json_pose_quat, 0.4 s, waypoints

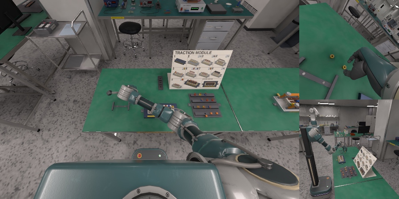R 525 147 41, 0 0 -100, 100 1 0, 14, tips 15 26 125, 15 67 125, 7 44 74, -10 41 65, -22 39 59. Base. Head 0 60. Camera 120 0 690, 50 0 -87, 0 -100 0
{"arm": {"position": [0.525, 0.147, 0.041], "rotation": [0.002, 0.703, 0.712, 0.000], "gripper": 0.014, "thumb": [0.015, 0.026, 0.125], "index": [0.015, 0.067, 0.125], "middle": [0.007, 0.044, 0.074], "ring": [-0.010, 0.041, 0.065], "little": [-0.022, 0.039, 0.059]}, "base": [0.000, 0.000, 0.000], "head": [0.002, 1.050]}

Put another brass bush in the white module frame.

{"arm": {"position": [0.523, 0.146, 0.019], "rotation": [0.001, 0.702, 0.712, 0.003], "index": [0.015, 0.068, 0.125], "middle": [0.006, 0.043, 0.074], "ring": [-0.010, 0.041, 0.066], "little": [-0.021, 0.039, 0.060]}}
